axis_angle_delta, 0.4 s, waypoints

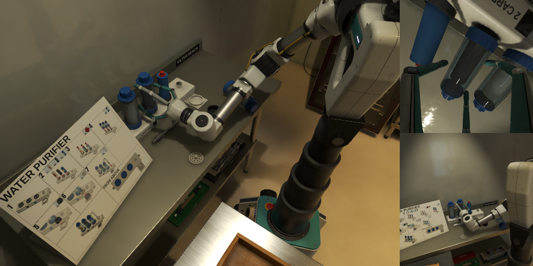R 683 -126 145, 92 -39 2, 39 92 0, 106, tips 0 -60 200, 51 30 199, -51 29 199. Base. Camera 270 683 884, 15 -65 -74, -97 -23 0

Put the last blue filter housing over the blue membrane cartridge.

position: -0.8 0.3 0.5; rotation: 0.25 -0.79 0.57 0.2; gripper: 11.2; thumb: 0.0 -0.4 -0.1; index: 0.4 0.2 0.0; middle: -0.4 0.3 0.0
base: 0.0 0.0 0.0
